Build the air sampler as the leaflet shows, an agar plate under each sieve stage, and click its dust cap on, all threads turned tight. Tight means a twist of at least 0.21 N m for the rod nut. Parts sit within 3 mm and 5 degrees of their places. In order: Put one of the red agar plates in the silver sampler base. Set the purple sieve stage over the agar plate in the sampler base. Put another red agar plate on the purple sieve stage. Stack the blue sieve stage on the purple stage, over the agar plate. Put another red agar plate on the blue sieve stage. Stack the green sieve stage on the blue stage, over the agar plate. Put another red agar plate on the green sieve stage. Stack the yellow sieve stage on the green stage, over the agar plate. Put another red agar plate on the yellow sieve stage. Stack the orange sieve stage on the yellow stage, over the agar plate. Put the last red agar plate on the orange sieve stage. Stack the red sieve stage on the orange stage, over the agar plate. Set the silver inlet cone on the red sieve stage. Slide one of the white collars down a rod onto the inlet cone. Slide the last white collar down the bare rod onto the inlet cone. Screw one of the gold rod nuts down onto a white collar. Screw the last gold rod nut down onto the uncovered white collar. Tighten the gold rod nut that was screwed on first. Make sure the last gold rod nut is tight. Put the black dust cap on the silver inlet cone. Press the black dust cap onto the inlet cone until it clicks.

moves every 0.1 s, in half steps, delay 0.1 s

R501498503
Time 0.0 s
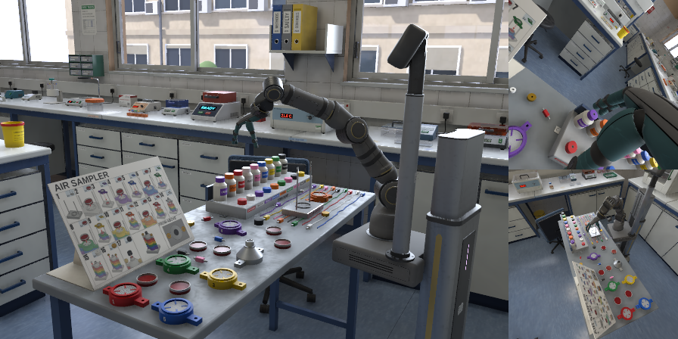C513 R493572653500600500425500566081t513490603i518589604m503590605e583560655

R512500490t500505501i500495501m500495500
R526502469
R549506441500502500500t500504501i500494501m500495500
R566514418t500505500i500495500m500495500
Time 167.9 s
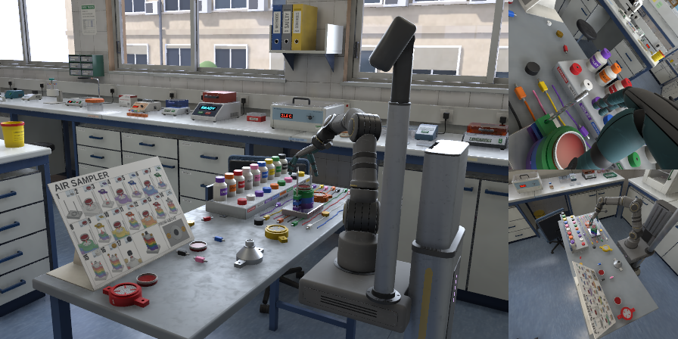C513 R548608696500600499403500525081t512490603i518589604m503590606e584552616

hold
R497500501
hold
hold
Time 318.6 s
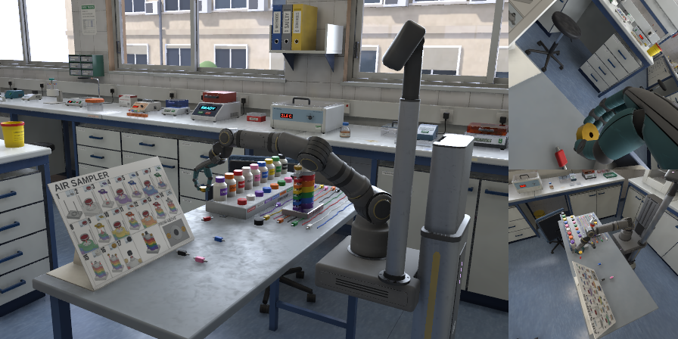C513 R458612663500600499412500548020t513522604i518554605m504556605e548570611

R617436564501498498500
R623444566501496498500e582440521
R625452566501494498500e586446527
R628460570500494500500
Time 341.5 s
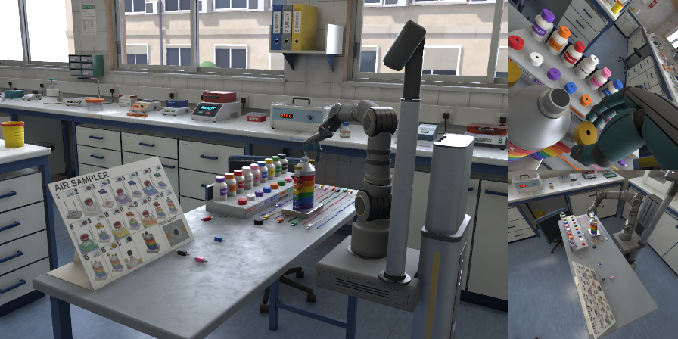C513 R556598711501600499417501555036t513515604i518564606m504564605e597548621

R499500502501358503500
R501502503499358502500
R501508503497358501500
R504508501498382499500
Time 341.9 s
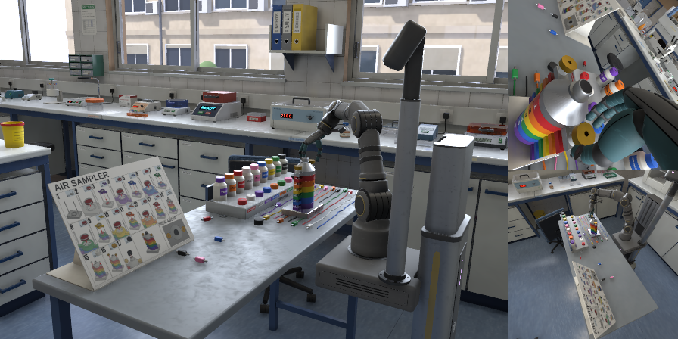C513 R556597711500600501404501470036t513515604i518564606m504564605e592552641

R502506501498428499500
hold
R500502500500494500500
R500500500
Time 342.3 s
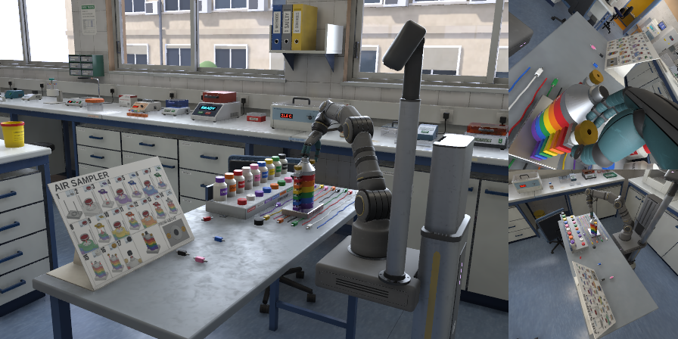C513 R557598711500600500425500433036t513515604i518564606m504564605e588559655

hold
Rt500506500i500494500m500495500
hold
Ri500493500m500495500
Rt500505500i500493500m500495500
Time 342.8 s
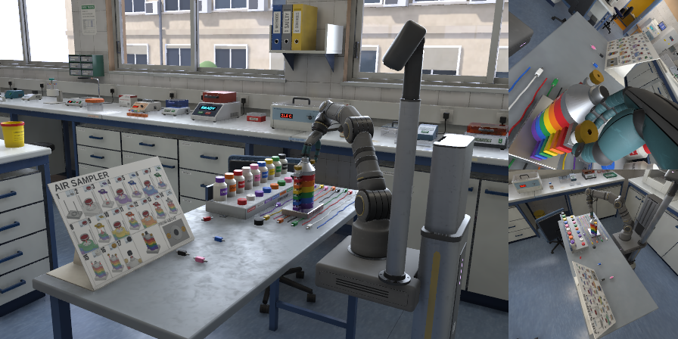C513 R557599711500600500425500433027t513520605i518559606m504559605e588559654

Ri500498500m500495500
Rt500501500i499496499m500499500
Rt500507498i499492498m500498499
Rt501515496i499488497m500496498
Rt501519494i499485495m500493497
hold
R497500501500520500500t501519494i499484495m500493498
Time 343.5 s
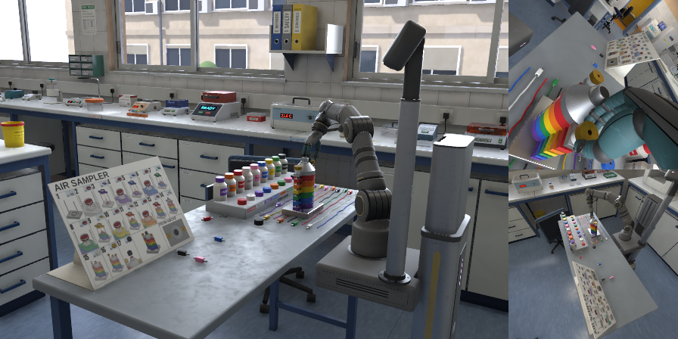C513 R557599711500600500425500433021t513522604i518556606m503556605e588559654

R497500501500564500500
R496500501500604500500i499485495
R496500501500626500500
R497500501500632500500
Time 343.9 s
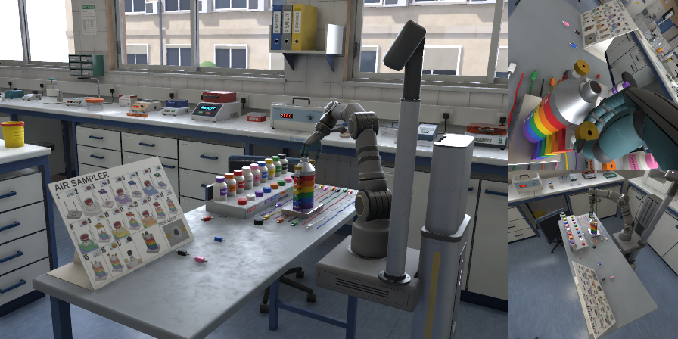C513 R556599711501600500402501480021t513522604i517555606m503556605e591552642

R497500501502632501500
R499500502502632501500
R499500502502632501500
R499500504500630500500
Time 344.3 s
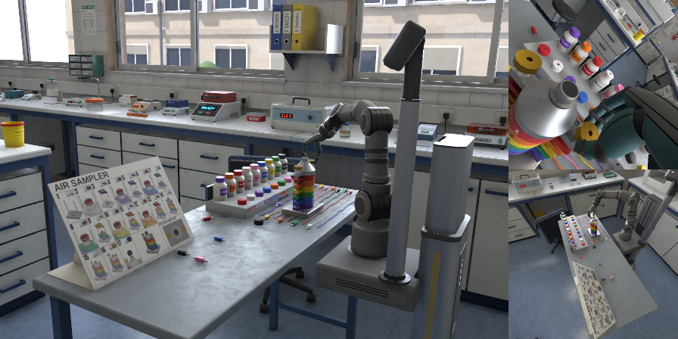C513 R556599710501600500413501550021t512522604i517555606m503556605e596548626

R501500504500626500500
R501500504500622500500
R501502503503622499500
R501502503501626498500
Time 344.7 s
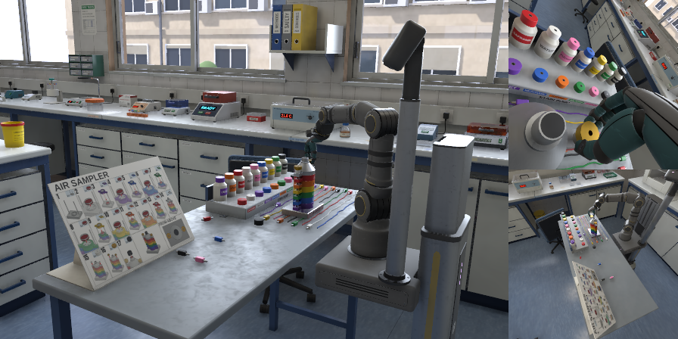C513 R556599711500600499474501596021t512522604i517555606m503556605e597548615

R501500503501630498500
R501500503501632498500
R503500503501632498500
R504500501501634498500
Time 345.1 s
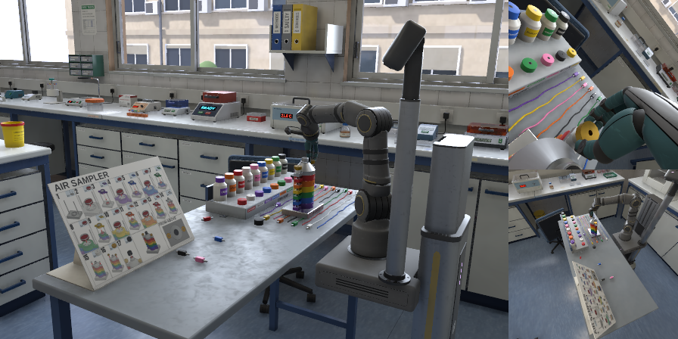C513 R556599711499600500559501581021t512522604i517556606m503556605e591548627

R504500501501634498500e454536622
R502500501499624497500
R503500499499582497500
hold
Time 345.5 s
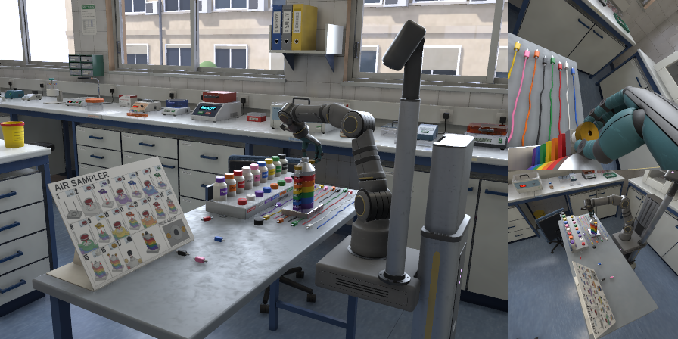C513 R556599712500600500597500524021t512522604i517555606m503556605e585553643

R501500498500510500500
hold
hold
Rt501514496i500490497m501495498
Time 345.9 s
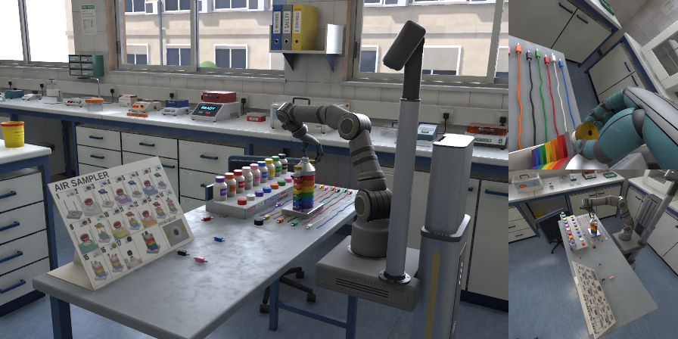C513 R556599712500600500599500514021t513522604i517555606m503556605e583556647

R501498498500492500500t500504499i500497499m500499499
R500494500500452500500t500499500i500501500m500501500
R498492499500410500500t500499500i499501500m500501500
R499492497500380500500t500499500i500502500m500502500
R499496497500370500500t499498500i500502500m500503500
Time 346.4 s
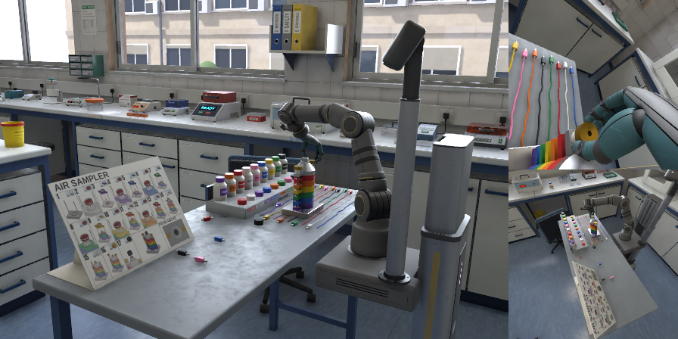C513 R556598711500600500588500547026t513519605i517557606m503557605e588551636

R498498499500366500500t499495500i500506500m500506500
R498500499500368500500i500506499
R500498500501370503500t500497500i500504500
R500498500501374503500i500501500
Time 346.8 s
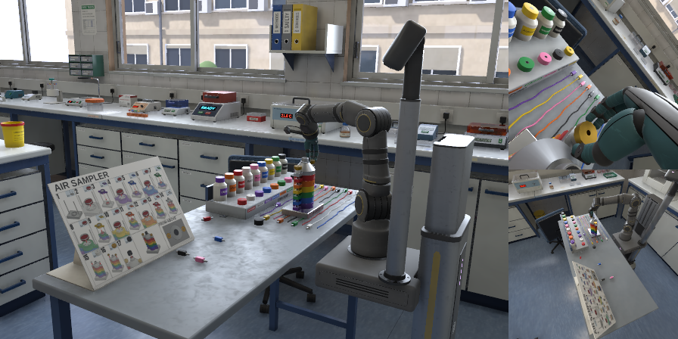C513 R556598711501600499525501597035t513515605i518564605m503563605e594548617

R501498503501376503500
R501498503502378501500
R501498503502376501500
R499498502502372501500
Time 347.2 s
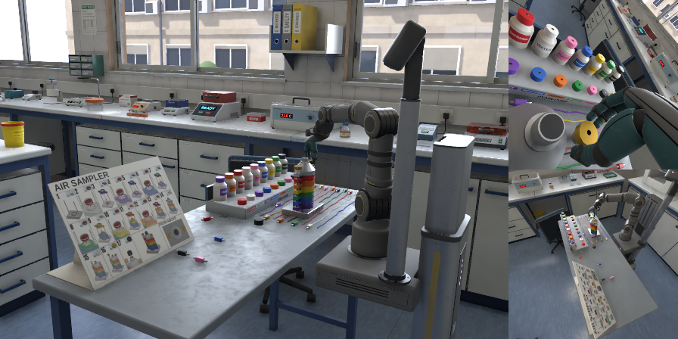C513 R556598711500600499459501591036t513515605i518564606m503564605e597548615

R499498502499370502500
R499498502499368502500
R499500502499366502500
R499502502499366502500
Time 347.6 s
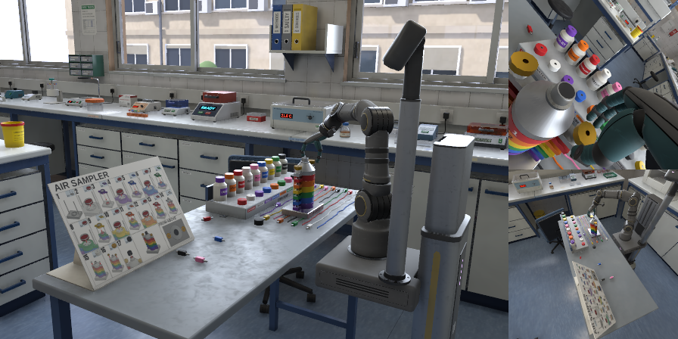C513 R556597711501600500403501524036t513515605i518564606m503564605e594549633

R501504503500366500500
R501508503500368500500
R502508501499402502500
R500506500497446501500
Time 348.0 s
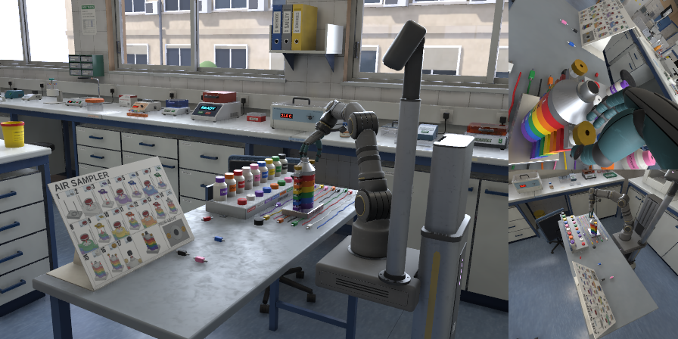C513 R557598711500600501417501445036t513515605i518564606m503564605e588558652

hold
hold
hold
Rt500504500i500495500m501496500
Rt500506500i500494500m501494500
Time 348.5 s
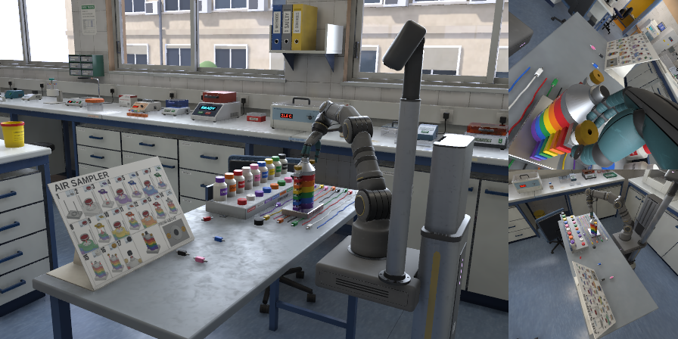C513 R557599711500600500425500433036t513515605i518564606m503564605e588559654

Ri500494500
Rt500505500i500494500m500494500
Rt500504500i500499500m500494500
Rt500501499i500497499m500499499
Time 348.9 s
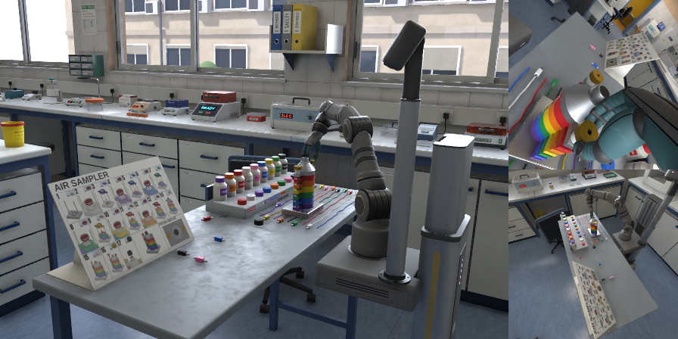C513 R557599711500600500425500434025t513520605i518558606m504558606e588559654

Rt500509498i500492498m500498498
Rt501514496i500489497m500496498
R500498500500514500500
R498498499501556498500i499489497m500495498
R498498499501598498500
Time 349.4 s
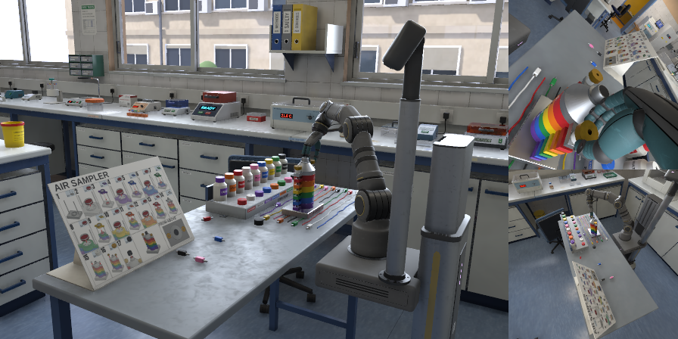C513 R557599711500600500422500438023t513522604i518557606m504557605e588559654

R498498499500624500500
R498498499502632501500m500496499
R498498499502634501500t503515496i499489497
R498500499500634500500t504517495i499488496m500495499
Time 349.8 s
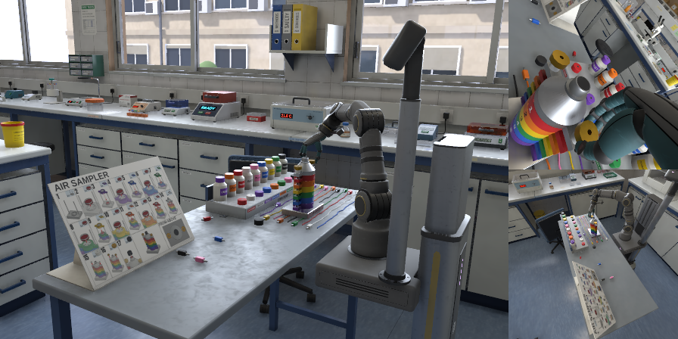C513 R556599711501600500400501508022t511522604i518556605m503556605e592550637

R498500499500634500500t504519494i499487496
R497500501500632500500
R497498501503628499500t504518495e503500439
R497498501503624499500m501494498
